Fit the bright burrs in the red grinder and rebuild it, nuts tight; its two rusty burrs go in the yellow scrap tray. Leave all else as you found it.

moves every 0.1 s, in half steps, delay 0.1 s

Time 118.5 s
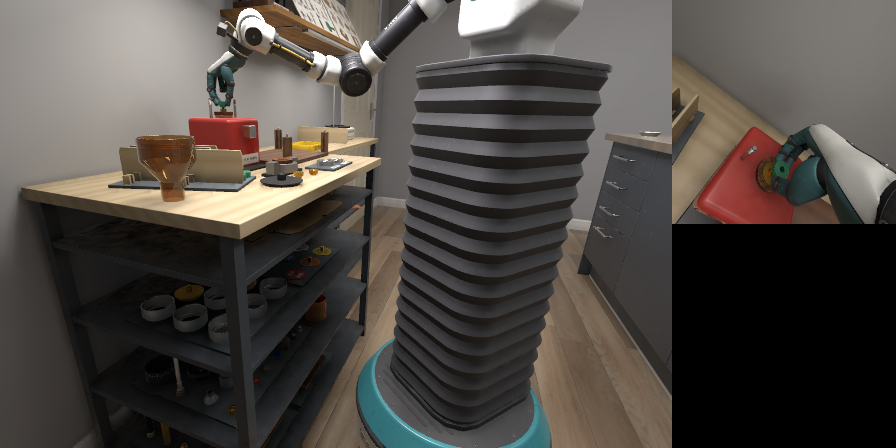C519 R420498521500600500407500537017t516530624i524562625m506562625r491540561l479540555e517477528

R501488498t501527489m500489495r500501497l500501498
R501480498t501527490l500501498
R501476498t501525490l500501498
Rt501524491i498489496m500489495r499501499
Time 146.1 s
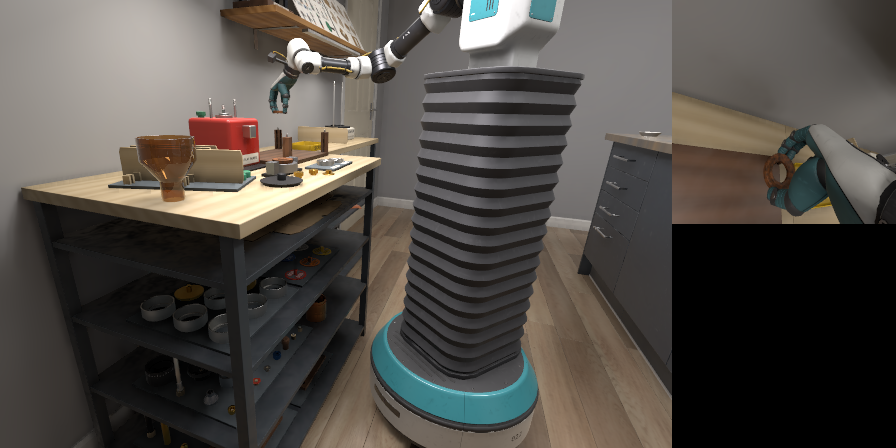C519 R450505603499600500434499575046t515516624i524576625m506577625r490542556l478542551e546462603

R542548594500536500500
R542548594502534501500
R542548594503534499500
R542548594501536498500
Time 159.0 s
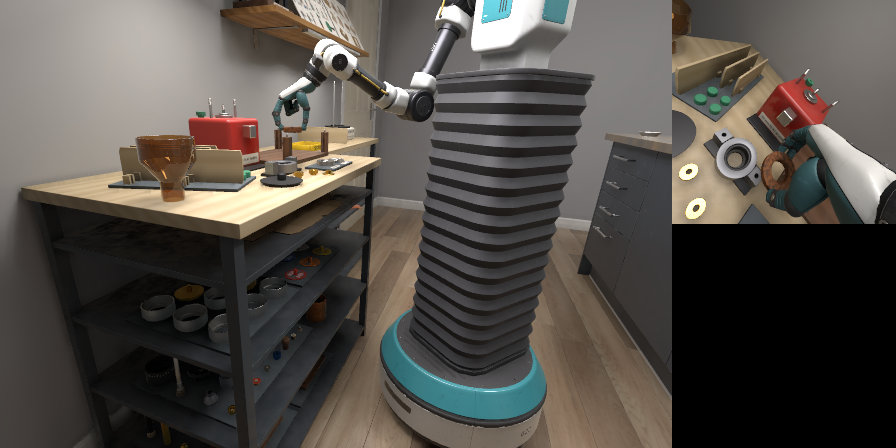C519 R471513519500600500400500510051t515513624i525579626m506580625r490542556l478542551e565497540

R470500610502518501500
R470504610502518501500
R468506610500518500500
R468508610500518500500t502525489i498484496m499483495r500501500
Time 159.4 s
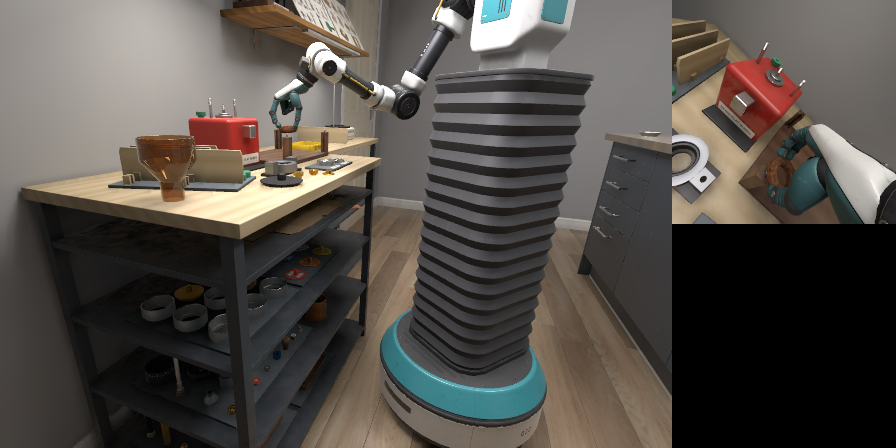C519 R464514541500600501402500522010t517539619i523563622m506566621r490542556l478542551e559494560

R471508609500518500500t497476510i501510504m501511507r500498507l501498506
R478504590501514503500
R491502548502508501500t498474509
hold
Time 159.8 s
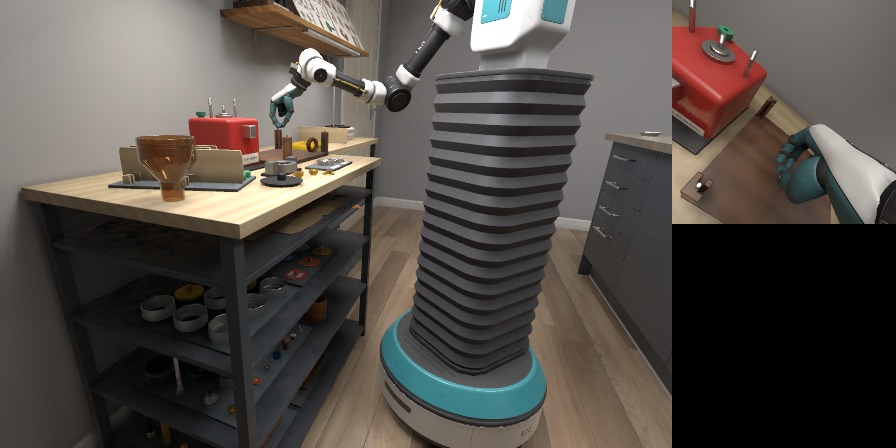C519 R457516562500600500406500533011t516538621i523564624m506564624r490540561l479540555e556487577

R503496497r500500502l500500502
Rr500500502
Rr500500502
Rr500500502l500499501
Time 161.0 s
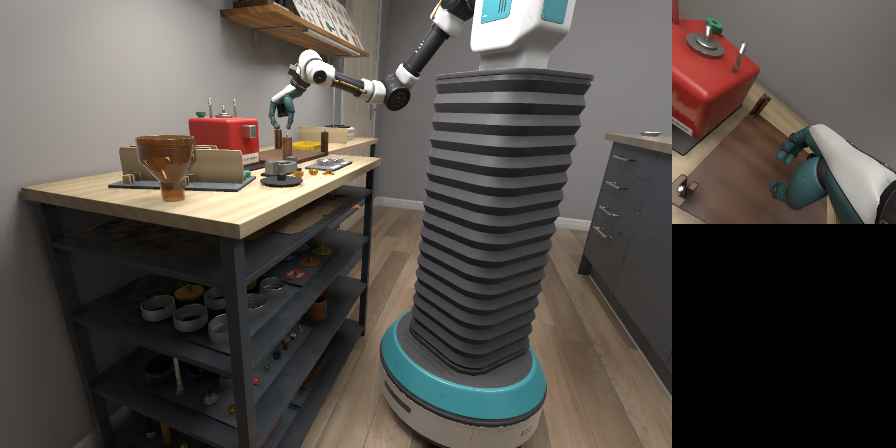C519 R457516564500600501406500534029t515525624i523568625m507568625r490540566l478539559e556486578

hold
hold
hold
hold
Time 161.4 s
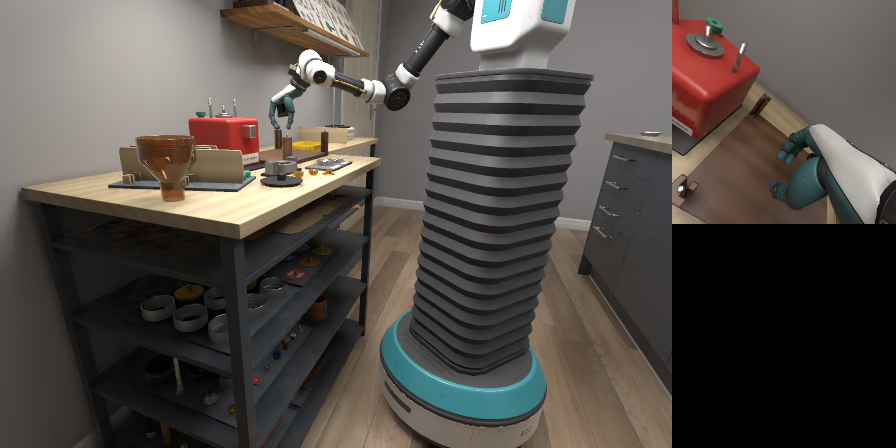C519 R457516564500600501406500534029t515525624i523568625m507568625r490540566l478539559e556486578

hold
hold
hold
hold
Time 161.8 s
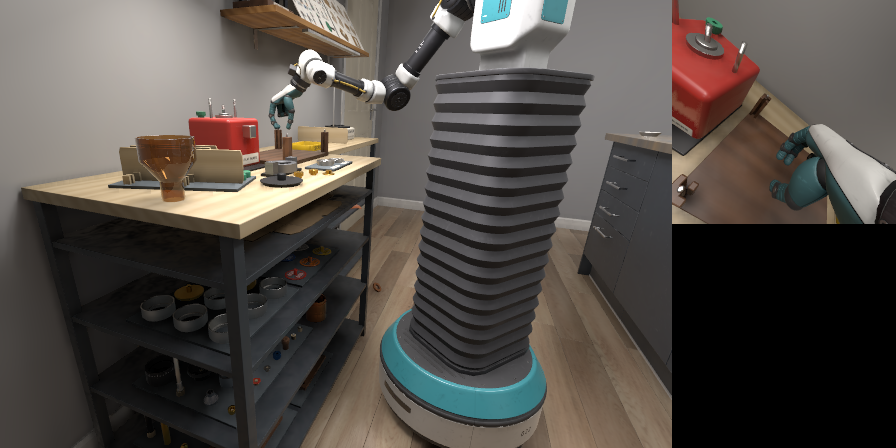C519 R457516564500600501406500534029t515525624i523568625m507568625r490540566l478539559e556486578

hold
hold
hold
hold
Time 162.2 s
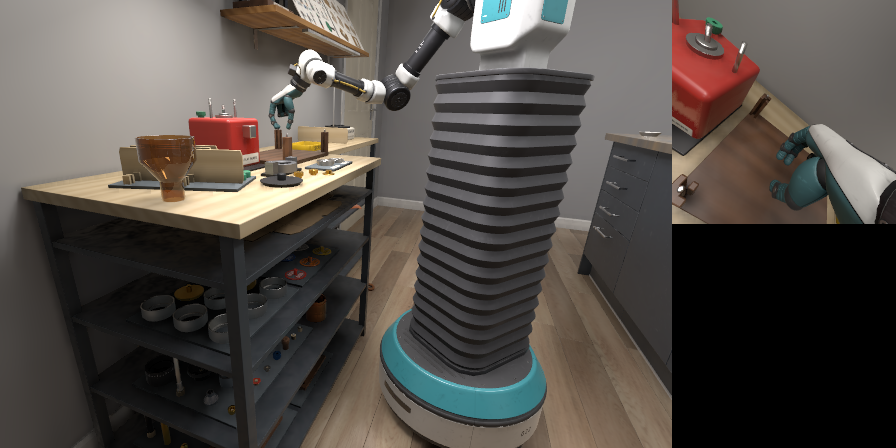C519 R457516564500600501406500534029t515525624i523568625m507568625r490540566l478539559e556486578

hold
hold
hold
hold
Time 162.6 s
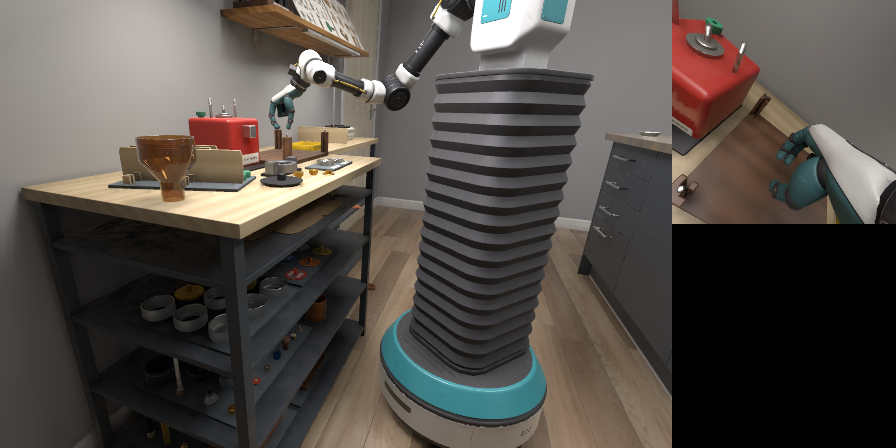C519 R457516564500600501406500534029t515525624i523568625m507568625r490540566l478539559e556486578

hold
R503490516501492496500
R504484536503482491500
R506486560503474486500
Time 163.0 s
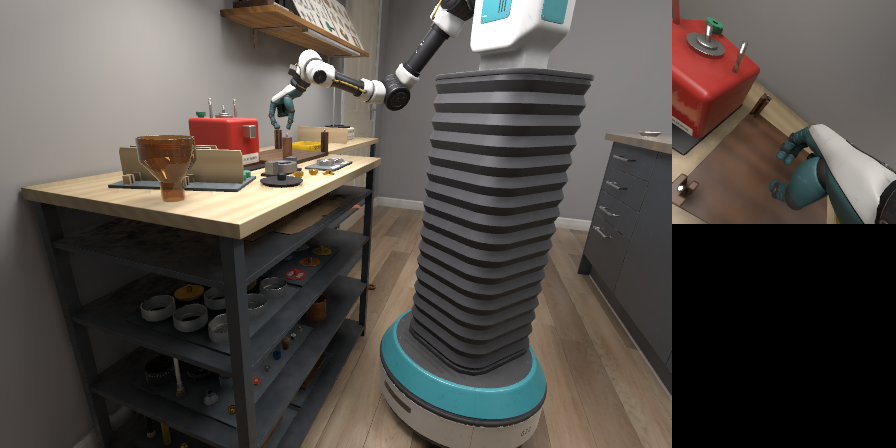C519 R457516564501600501405501533029t515525624i523568625m507568625r490540566l478539559e556486580

R508494571504468482500
R508498576503466480500
R506498575503464480500
R506498575501464481500
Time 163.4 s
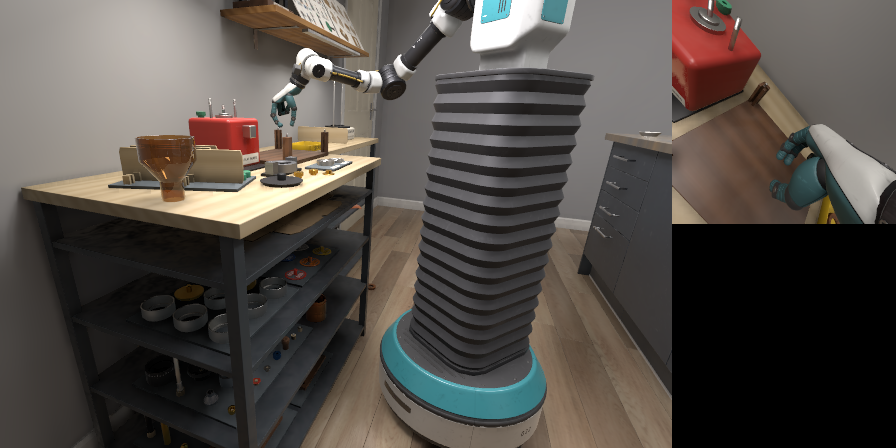C519 R458515578512599505401511513029t515525624i523568625m507568625r490540566l478539559e554475594

R506500575501464481500
R508500576499466478500
R510500576498466476500
R515502580498468476500
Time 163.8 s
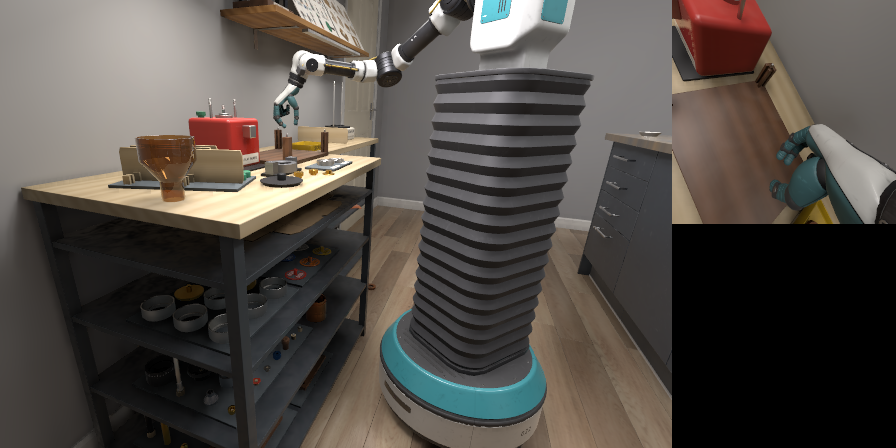C519 R460515594524597510404525488029t515525624i523568625m507568625r490540566l478539559e551464603

R522502585499470474500
R534502592500472470500
R547502592501476468500
R563504589504484467500
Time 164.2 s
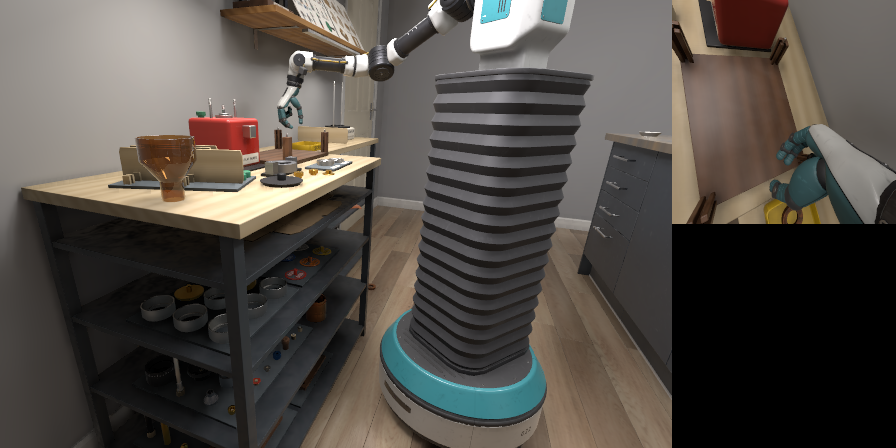C519 R464516612539591516414542469029t515525624i523568625m507569625r490540566l478539559e544459600

R574506587510490467500
R588506579514498469500
R596504574517504472500
R601502567522510476500
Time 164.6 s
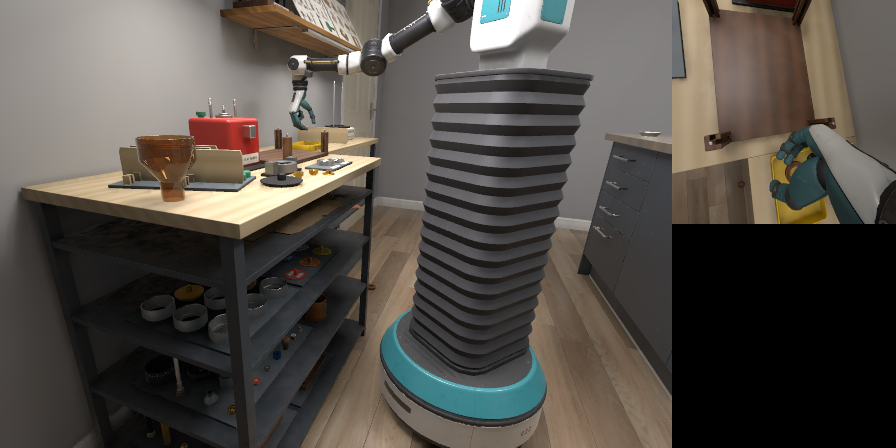C519 R477518630556579523428561465029t515525624i523568625m507569625r490540566l478539559e539456597

R601502561524512477500
R602502559523512479500
R601504556523512479500
R583508546521510482500
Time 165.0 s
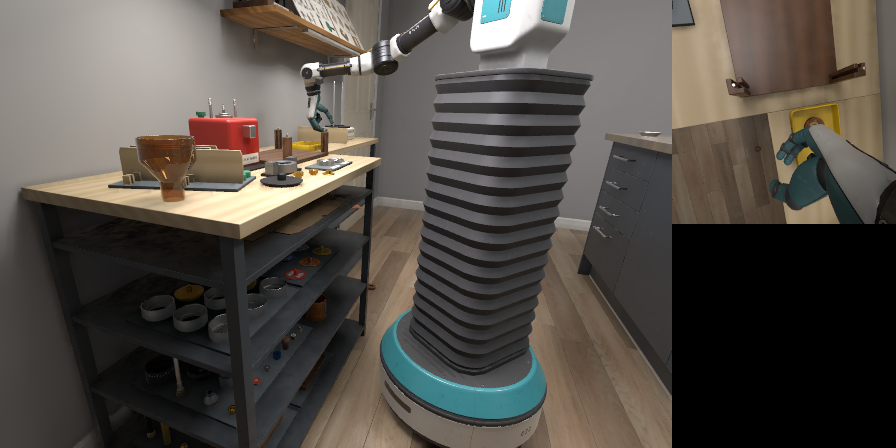C519 R497519644570565529438576480029t515525624i523568625m507569625r490540566l478539559e551453610

R559514530515506488500
R533510514508504495500
R514500503503502497500
hold
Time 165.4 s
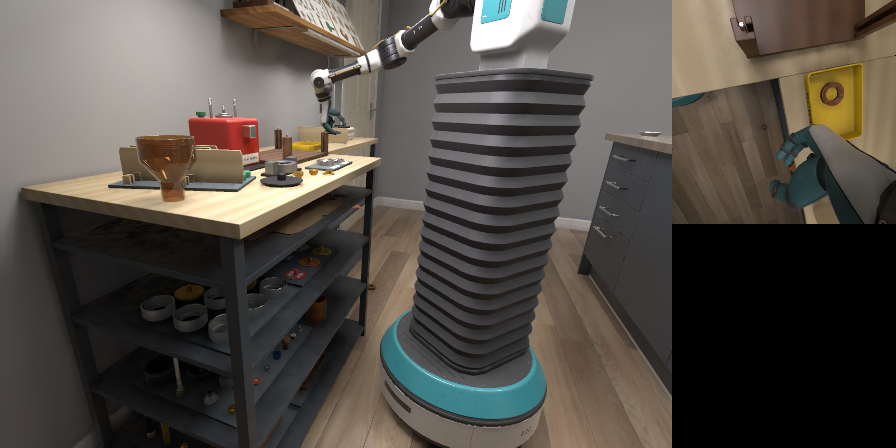C519 R509521652577555532444583492029t515525624i523568625m507569625r490540566l478539559e557449616

hold
R506496496
hold
hold
R485486484504496506500
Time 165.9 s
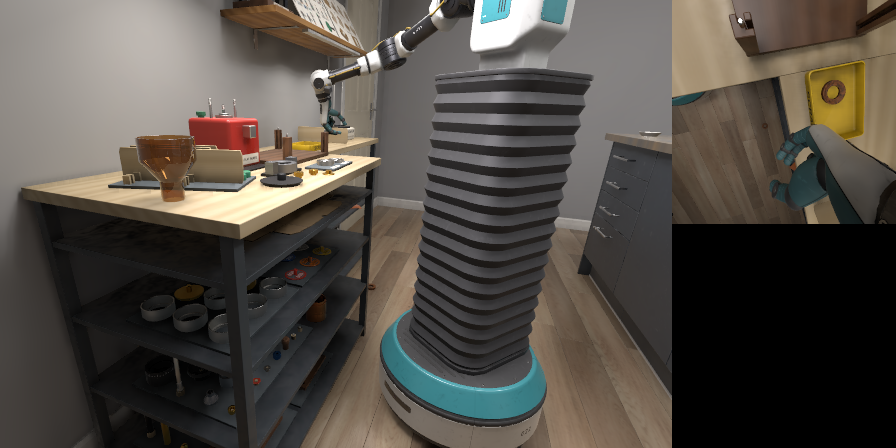C519 R510521652577555532445583493029t515525624i523568625m507569625r490540566l478539559e557449615

R464476470508494512500
R443462453515490518500
R428456441517488523500
R422454429517488528500
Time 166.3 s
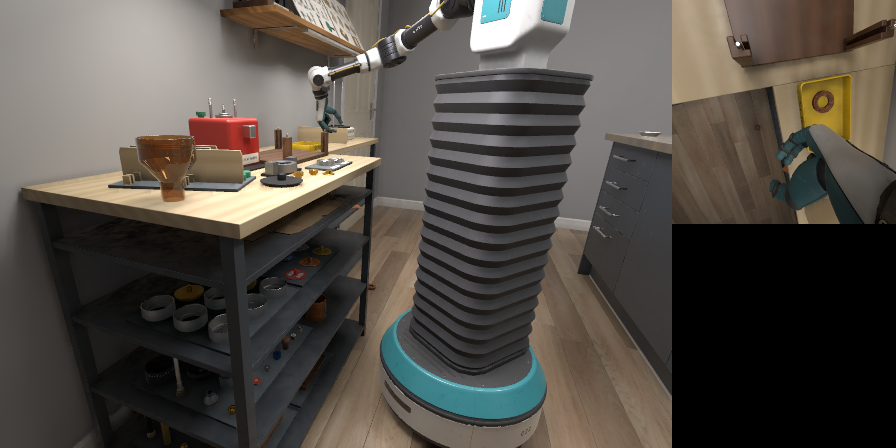C519 R503518648572558538439579495029t515525624i523568625m507569625r490540566l478539559e557447616

R427456422516488532500
R432458413514488533500
R440460408513488535500
R451466401508492535500
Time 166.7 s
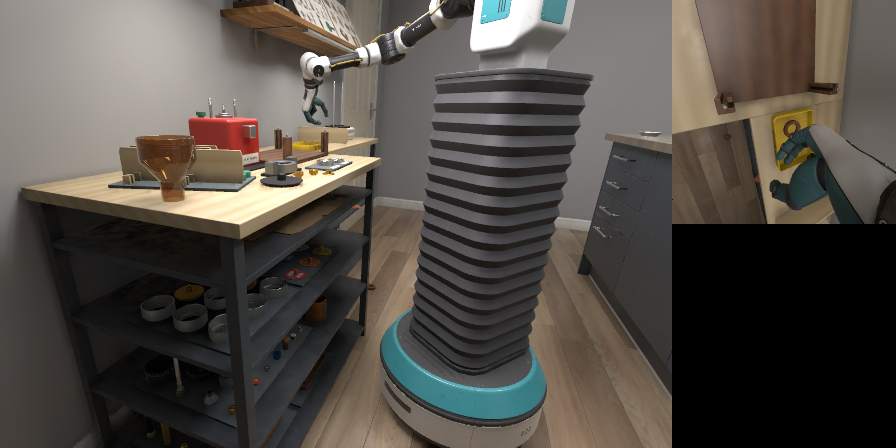C519 R486510633555566550424565497029t515525624i523568625m507569625r490540566l478539559e556445616

R460470394506492536500
R473476390499494536500
R483480385495494537500
R495486385491496535500
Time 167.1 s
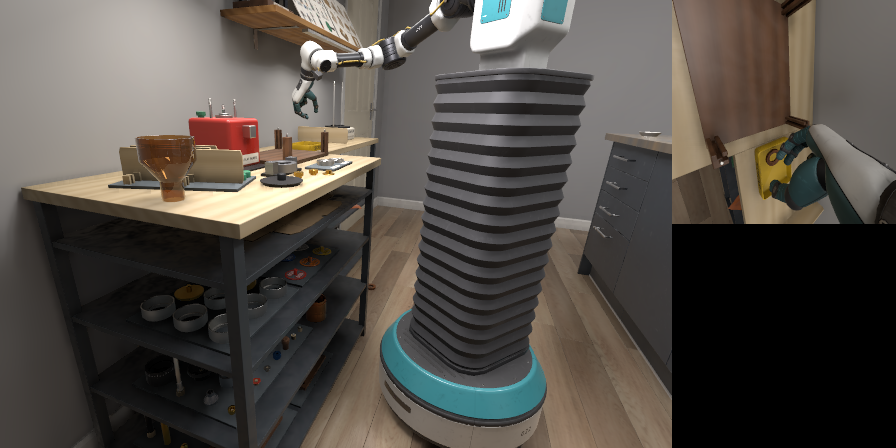C519 R477505612535576556411545495029t515525624i523568625m507569625r490540566l478539559e557449615

R508494386488500534500
R523500387484504532500
R535506389480506531500
R545510395474508529500
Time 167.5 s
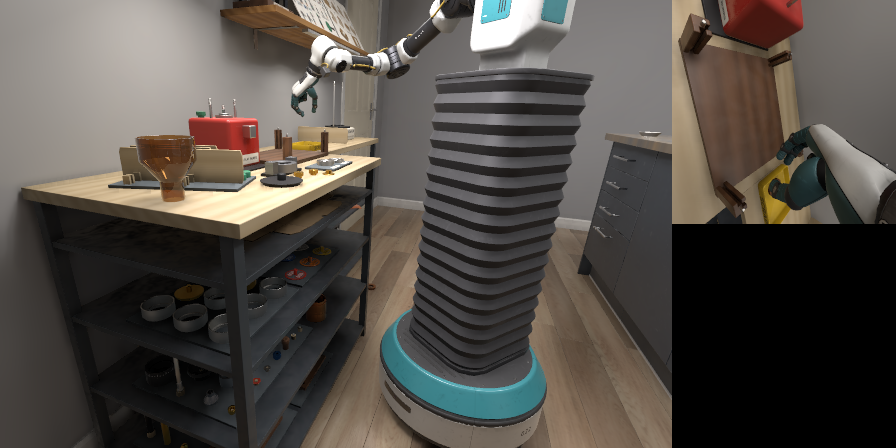C519 R477504589515586549403522491029t515525624i523568625m507569625r490540566l478539559e561459613

R555514403471512526500
R563516415472516519500
R569520423469520514500
R570522436471522510500
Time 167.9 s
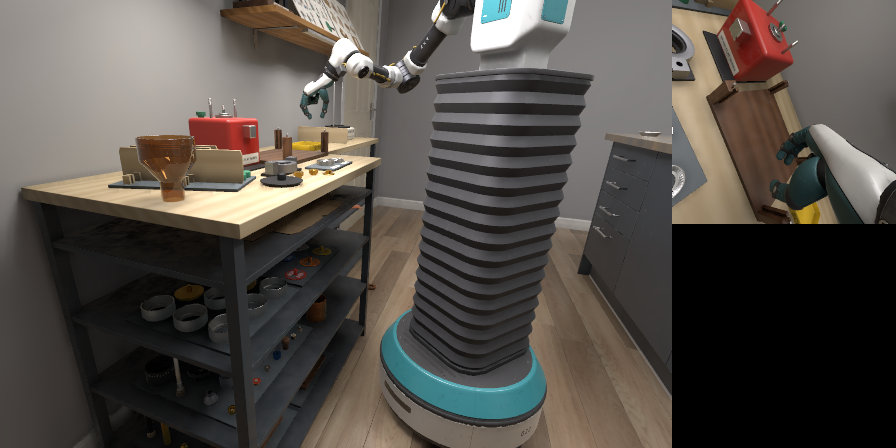C519 R488507570501595532400502497029t515525624i523568625m507569625r490540566l478539559e571472608

R573524446471526509500
R576524456473528505500
R575524464473528503500
R565522473478524501500
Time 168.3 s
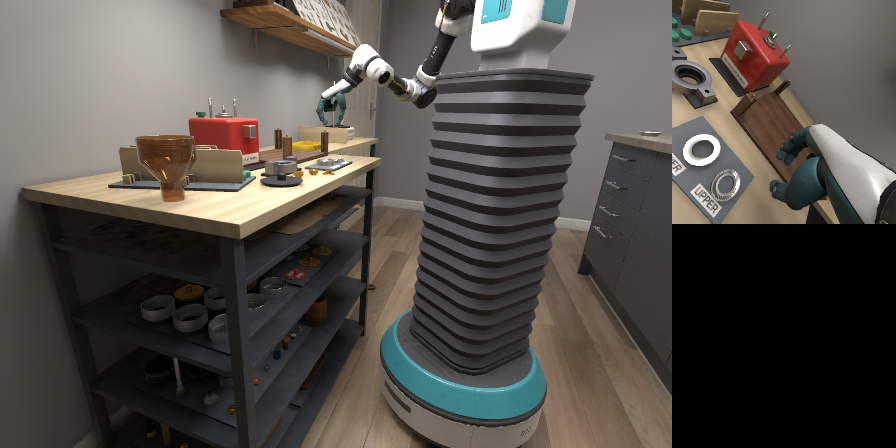C519 R502512558499599512401497515029t515525624i523568625m507569625r490540566l478539559e587485600

R552518481484520498500
R528508489492512497500
hold
hold
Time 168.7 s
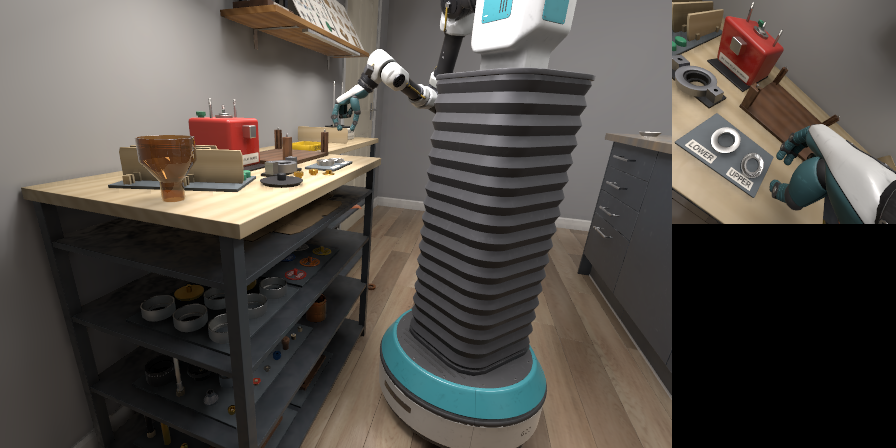C519 R513516554499600500404500529029t515525624i523568625m507569625r490540566l478539559e599490594

hold
R500498496500500500500
hold
B499499500
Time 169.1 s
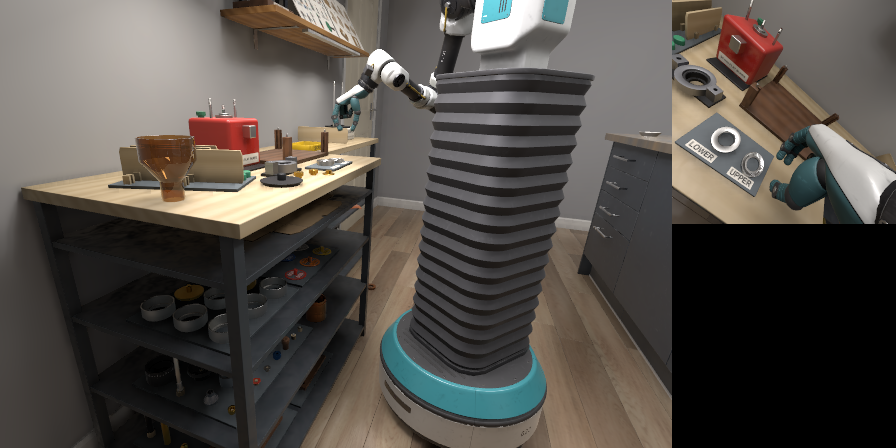C519 R513516554500600500404500529029t515525624i523568625m507569625r490540566l478539559e599490593

B498497500
B496495500
B494493500
B492490500
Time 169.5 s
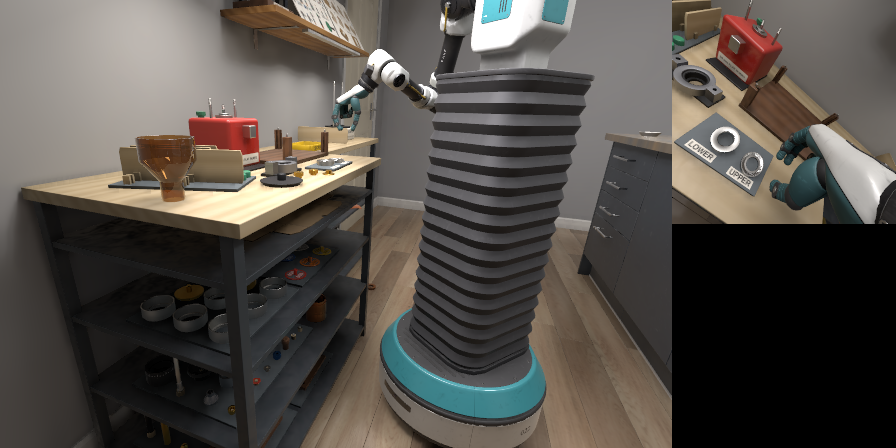C519 R513516555500600500404500529029t515525624i523568625m507569625r490540566l478539559e599490594

B490488500
B489486500
B487484500
R501498498 B486482500
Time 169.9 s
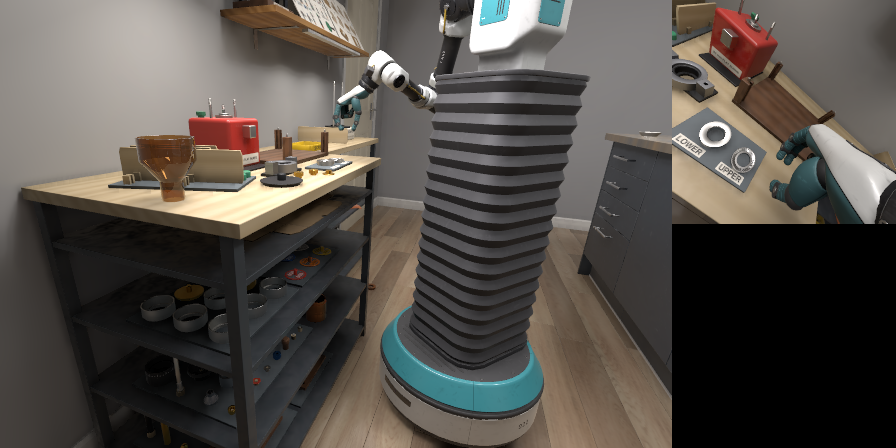C519 R514516561500600500404500529029t515525624i523568625m507569625r490540566l478539559e600490601

B484480500
R501498498 B482478500
B481476500
B480475500
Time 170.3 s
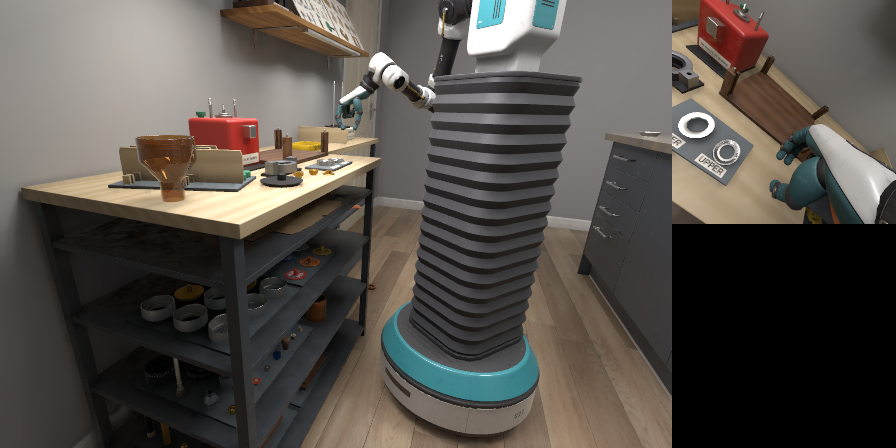C519 R516516572500600500404500529029t515525624i523568625m507569625r490540566l478539559e602490611

B479474500
B477472500
B476471500
B474469501
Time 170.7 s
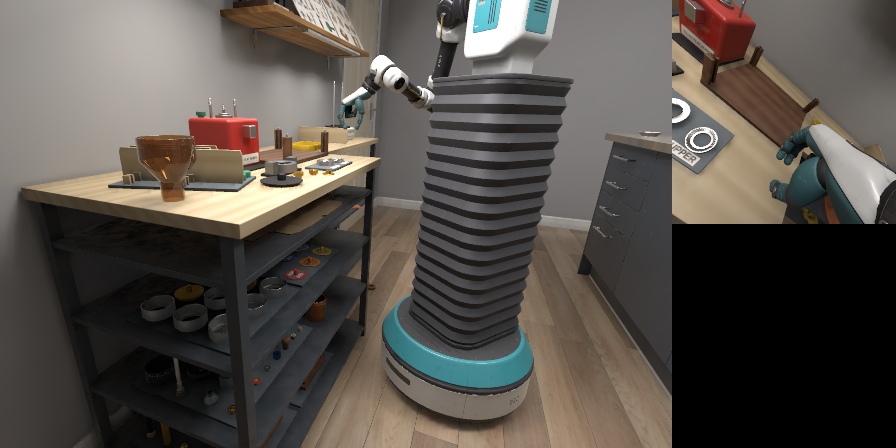C519 R519516585500600500404500529029t515525624i523568625m507569625r490540566l478539559e605490625

B474467501
B474466500
B472465500
B471465500
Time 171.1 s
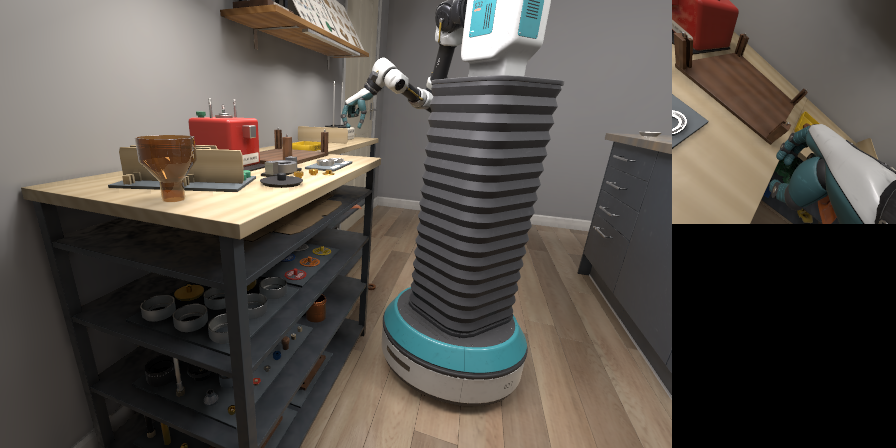C519 R522516602500600500404500529029t515525624i523568625m507569625r490540566l478539559e607490642

B471464500
B471464500
B470463500
B469463500
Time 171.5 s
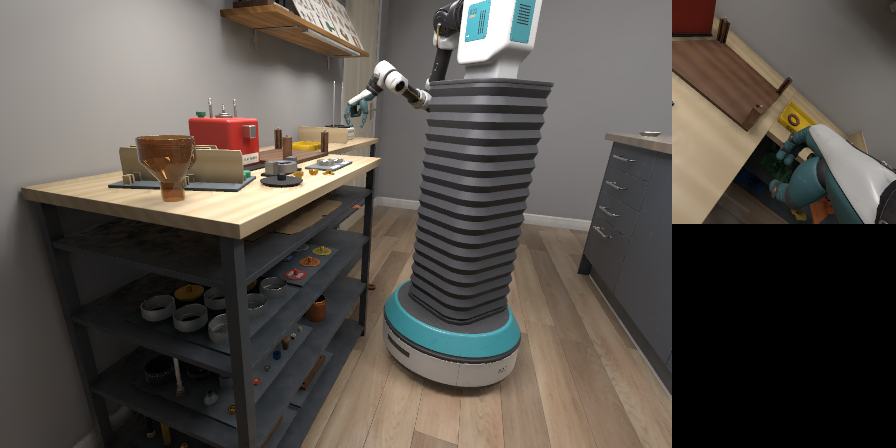C519 R525516621500600500404500529029t515525624i523568625m507569625r490540566l478539559e611490660

B469462500
B469462500
B470462500
B470462500
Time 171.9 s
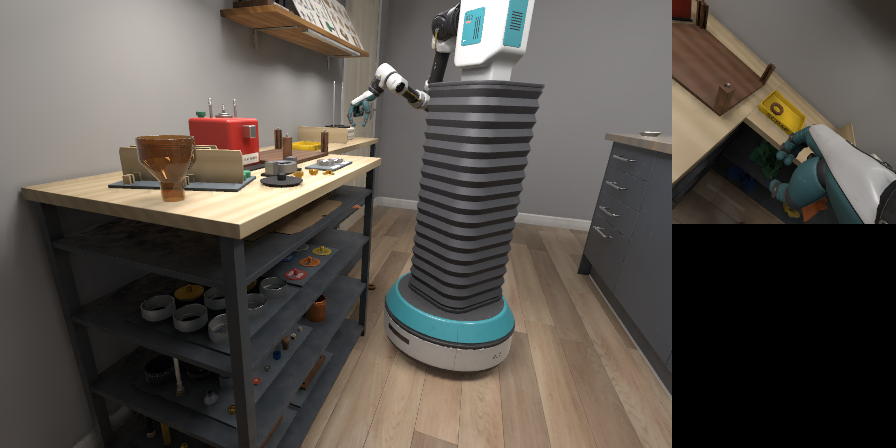C519 R529516641500600500404500529029t515525624i523568625m507569625r490540566l478539559e615490680

B470463501
B470463501
B470464500
B471464500
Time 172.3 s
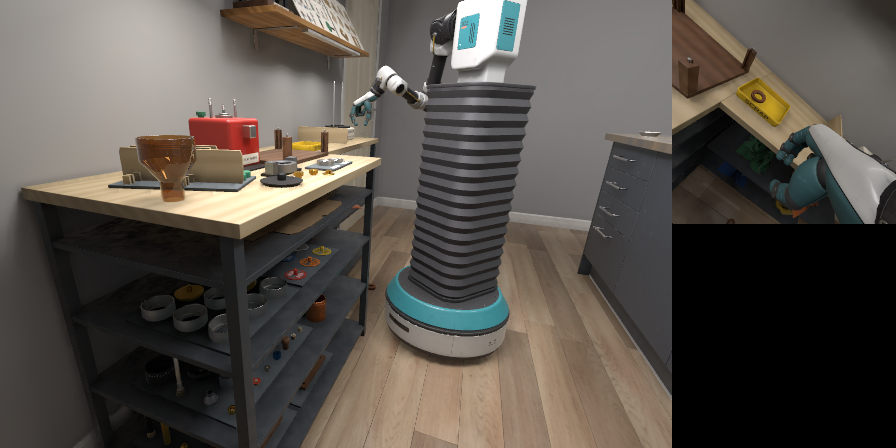C519 R532516661500600500404500529029t515525624i523568625m507569625r490540566l478539559e618490700

B472465500
B472465500
B472466500
B474468500
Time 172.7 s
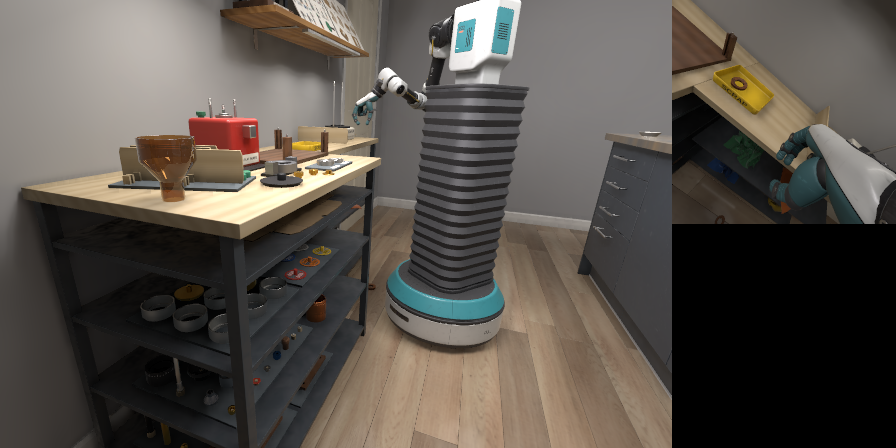C519 R536516680500600500404500529029t515525624i523568625m507569625r490540566l478539559e622490719

B475469500
B476470500
B478472500
B479473500
